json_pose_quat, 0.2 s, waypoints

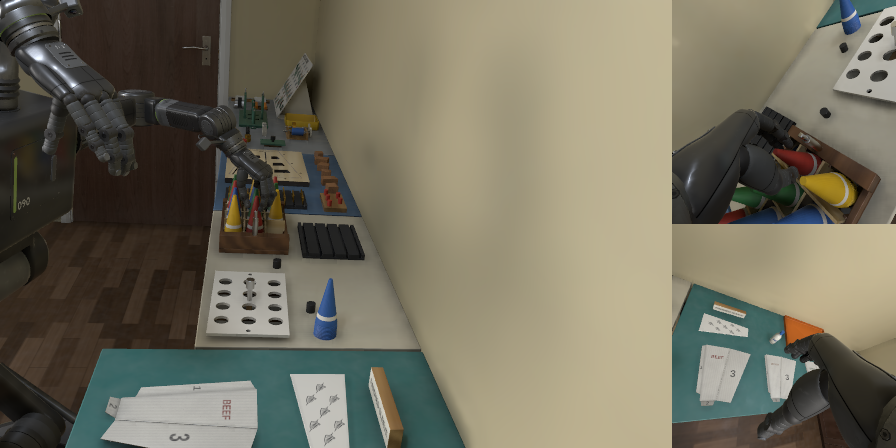R 400 -320 435, 0 0 -100, 99 -15 0, 96, tips 15 -12 123, 21 106 124, 4 106 125, -13 107 122, -28 104 102. L 417 398 117, 8 3 -100, -98 18 -7, 25, tips 15 -27 125, 24 -67 126, 6 -68 126, -10 -41 58, -22 -41 52. Base. Camera 819 -1018 680, -12 92 -38, 98 17 10
{"right": {"position": [0.400, -0.320, 0.435], "rotation": [0.001, -0.758, -0.652, -0.001], "gripper": 0.096, "thumb": [0.015, -0.012, 0.123], "index": [0.021, 0.106, 0.124], "middle": [0.004, 0.106, 0.125], "ring": [-0.013, 0.107, 0.122], "little": [-0.028, 0.104, 0.102]}, "left": {"position": [0.417, 0.398, 0.117], "rotation": [0.039, -0.642, 0.766, -0.012], "gripper": 0.025, "thumb": [0.015, -0.027, 0.125], "index": [0.024, -0.067, 0.126], "middle": [0.006, -0.068, 0.126], "ring": [-0.010, -0.041, 0.058], "little": [-0.022, -0.041, 0.052]}, "base": [0.000, 0.000, 0.000]}

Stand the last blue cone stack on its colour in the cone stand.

{"left": {"position": [0.417, 0.399, 0.118], "gripper": 0.026, "thumb": [0.015, -0.026, 0.125], "ring": [-0.010, -0.041, 0.062], "little": [-0.021, -0.040, 0.057]}}
